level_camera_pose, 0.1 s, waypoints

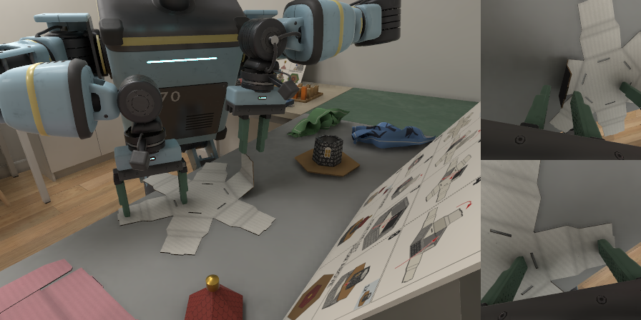R -171 322 476, -1 100 -1, -92 -1 -39, 99. L 21 238 558, -9 100 -5, -92 -10 -39, 29. Base. Camera 337, -1 44 90, 100 1 0
R457581369499600499408499461099 L505560390491600495408490461029 B500500500

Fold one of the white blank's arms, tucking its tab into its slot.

R457582369496600498408496460100 L507561390486599493409484462004 B499500500
